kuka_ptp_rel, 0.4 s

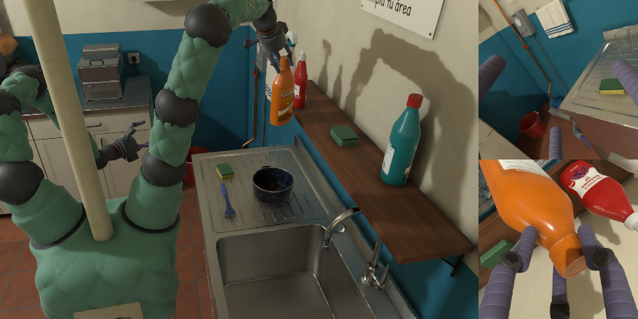R joints 32 -9 9 88 -34 53 62, 406 -615 1547, 29 -45 -85, 96 12 27, 45. L joints -6 40 41 96 135 73 -11, 543 -121 1239, 61 -79 0, -79 -61 0, 102. Torso joints 513. Camera -785 -225 1970, 82 -16 -55, -19 -98 0

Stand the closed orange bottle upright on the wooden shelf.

R: PTP_REL {A1 7.59, A2 7.80, A3 -3.66, A4 -11.44, A5 4.98, A6 3.83, A7 -6.15}
R: GRIP(20.5)
